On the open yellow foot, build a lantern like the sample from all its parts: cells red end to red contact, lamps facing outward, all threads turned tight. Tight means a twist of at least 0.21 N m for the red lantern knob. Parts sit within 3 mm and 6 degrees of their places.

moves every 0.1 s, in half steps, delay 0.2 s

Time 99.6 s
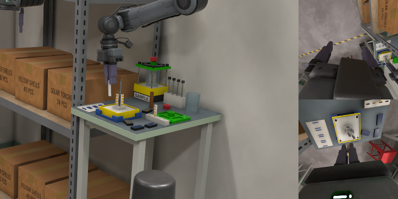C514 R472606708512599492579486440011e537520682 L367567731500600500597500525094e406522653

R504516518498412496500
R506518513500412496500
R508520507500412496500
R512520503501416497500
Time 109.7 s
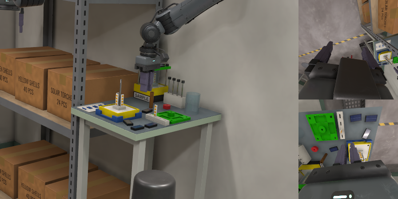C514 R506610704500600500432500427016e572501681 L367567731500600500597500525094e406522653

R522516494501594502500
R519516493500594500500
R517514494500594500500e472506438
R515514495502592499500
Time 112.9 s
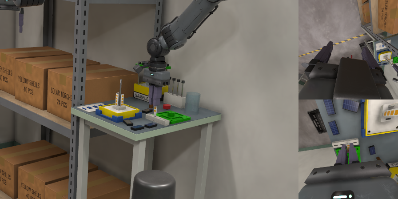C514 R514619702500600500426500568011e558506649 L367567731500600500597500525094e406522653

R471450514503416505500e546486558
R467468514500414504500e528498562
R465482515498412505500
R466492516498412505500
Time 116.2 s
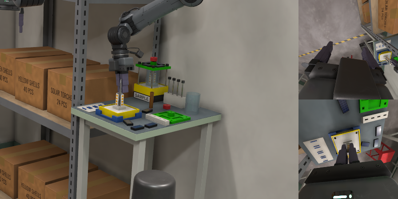C514 R484615716514598485569479430011e540514709 L367567731500600500597500525094e406522653

hold
hold
hold
R500504500
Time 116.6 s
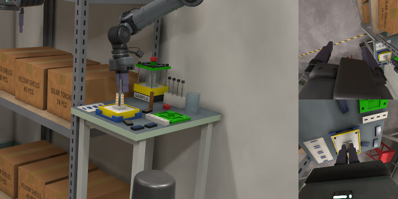C514 R484615716514598485569479430011e541513709 L367567731500600500597500525094e406522653

R500508500
hold
hold
R500498500
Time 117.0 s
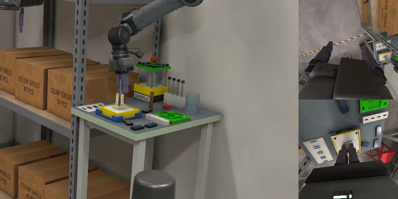C514 R484616716514598485569479431011e540514709 L367567731500600500597500525094e406522653

R500494500
hold
R500498500
hold
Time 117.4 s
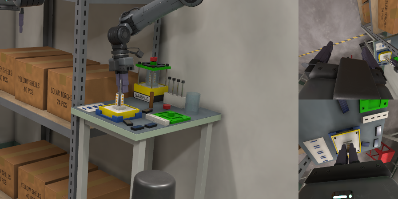C514 R484615716514598485569479430011e540514709 L367567731500600500597500525094e406522653

hold
hold
hold
R501502502
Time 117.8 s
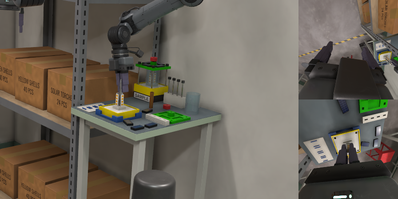C514 R484615716514598485569479430011e540514709 L367567731500600500597500525094e406522653

R501506502
R500508500
hold
hold
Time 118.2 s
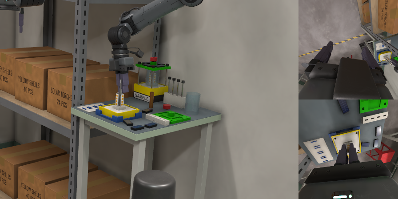C514 R484615716514598485569479430011e540514709 L367567731500600500597500525094e406522653

R500498500
R500494500
hold
R502498499
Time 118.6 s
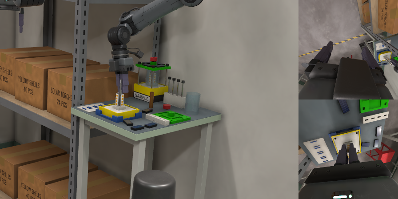C514 R484615716514598485569479430011e540514709 L367567731500600500597500525094e406522653

hold
hold
hold
hold
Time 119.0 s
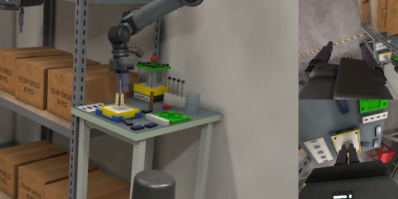C514 R484615716514598485569479430011e541513709 L367567731500600500597500525094e406522653

R497500499
hold
R499502498
hold
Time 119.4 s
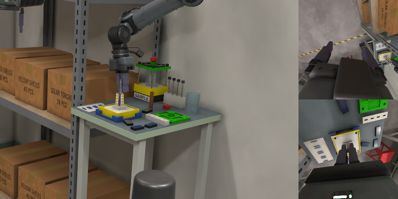C514 R484615716514598485569479430011e540513709 L367567731500600500597500525094e406522653

R500504500
R500506500
R500504500
R500502500
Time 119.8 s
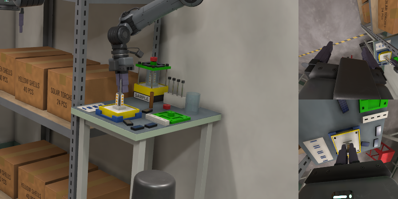C514 R484615715514598485569479430011e540514709 L367567731500600500597500525094e406522653

hold
hold
R498500501
R497500504501500502500
R500502500505500506500
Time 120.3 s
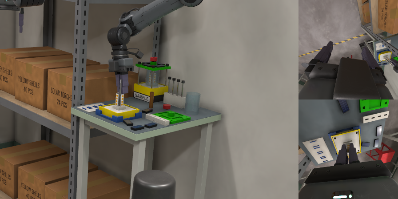C514 R484616715514598485569479430011e540514709 L367567731500600500597500525094e406522653

R505506496512500512500
R505508493517500516500
R505506493517500516500
R506506495513500514500
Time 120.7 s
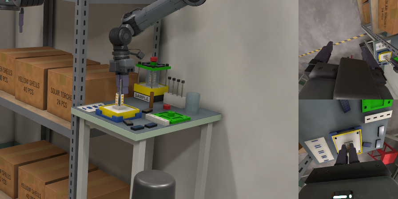C514 R484617715510599489569485430011e544512708 L367567731500600500597500525094e406522653

R505508496509500509510
R501506497504500505505
hold
R500500500
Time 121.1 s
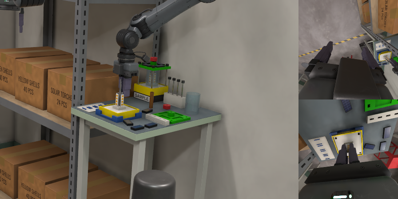C514 R485618714500600499570499429011e553509706 L367567731500600500597500525094e406522653

hold
hold
hold
hold
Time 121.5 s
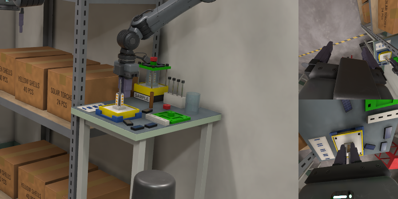C514 R485619714500600500570500429016e554509706 L367567731500600500597500525094e406522653

hold
hold
hold
hold
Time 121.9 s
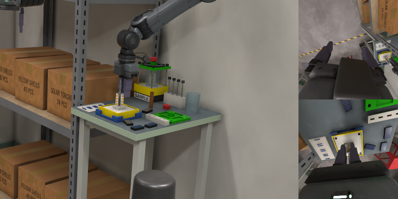C514 R485619714500600500570500429016e554509706 L367567731500600500597500525094e406522653

hold
hold
hold
hold
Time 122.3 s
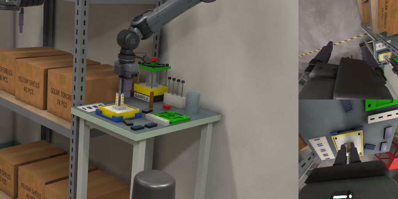C514 R485618714500600500570500429016e554509706 L367567731500600500597500525094e406522653

hold
R501496502
R510476511500498500500
R520454524500496500518
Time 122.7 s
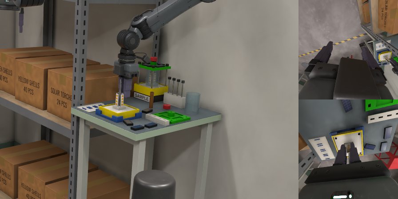C514 R485618714500600500570500429016e554509706 L367567731500600500597500525094e406522653

R531440541500492500500
R532434553500488500500
R528438567500484500500
R524450577500480500500
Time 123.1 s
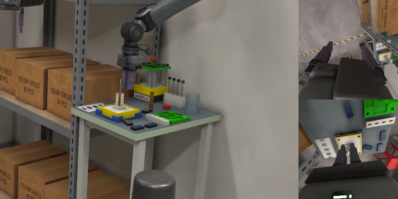C514 R489610719499600500573500431016e559505708 L367567731500600500597500525094e406522653

R521468585500474500500
R523490589499470498500
R533518577499474498500
R546542558500480500500
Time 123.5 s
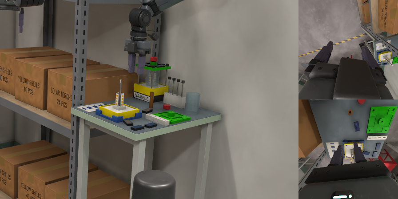C514 R495598736499600500583501444034e563498716 L367567731500600500597500525094e406522653

R560558529502488499500
R562562508
R547556495
R530542497
